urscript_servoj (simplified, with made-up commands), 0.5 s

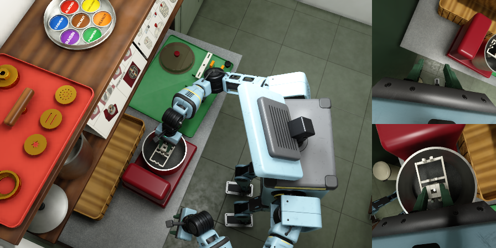R joints 73 24 -61 93 -113 86 -6, 510 -54 204, 15 33 -93, 91 -42 0, 29. L joints 100 70 -78 128 -103 83 51, 432 301 320, 43 -5 -90, -13 -99 -1, 50. Torso joints 506. Base. Camera 417 470 1797, 0 -38 -93, -100 -7 3
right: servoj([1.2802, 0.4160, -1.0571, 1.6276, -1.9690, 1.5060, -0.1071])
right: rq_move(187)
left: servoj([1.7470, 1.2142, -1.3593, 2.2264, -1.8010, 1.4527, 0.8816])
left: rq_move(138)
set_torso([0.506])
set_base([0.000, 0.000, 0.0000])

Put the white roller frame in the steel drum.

right: servoj([1.2533, 0.4195, -1.0703, 1.6211, -1.9897, 1.4759, -0.1168])
right: rq_move(255)
set_base([0.000, 0.000, 0.0002])
